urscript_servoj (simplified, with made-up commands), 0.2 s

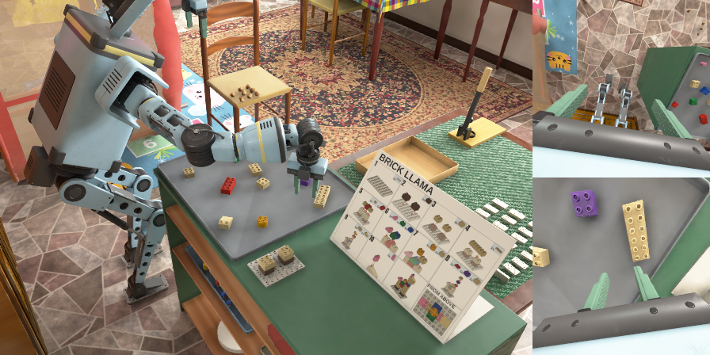R joints 75 83 -32 59 80 -97 -65, 389 -746 68, 0 0 -100, 62 -79 0, 43. L joints 156 14 -87 89 123 -101 79, 427 17 319, 0 0 -100, 0 -100 0, 110. Torso joints 332. Base. Camera -344 -1649 1036, 43 66 -62, 84 -55 0
right: servoj([1.3157, 1.4488, -0.5571, 1.0340, 1.3896, -1.6966, -1.1398])
right: rq_move(155)
left: servoj([2.7184, 0.2489, -1.5102, 1.5511, 2.1466, -1.7682, 1.3787])
left: rq_move(0)
set_torso([0.332])
set_base([0.000, 0.000, 0.0000])

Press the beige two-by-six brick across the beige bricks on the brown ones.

right: servoj([1.3195, 1.4447, -0.5566, 1.0329, 1.3849, -1.6994, -1.1391])
left: servoj([2.7165, 0.2496, -1.5116, 1.5488, 2.1446, -1.7686, 1.3755])
set_base([0.032, 0.000, -0.0003])
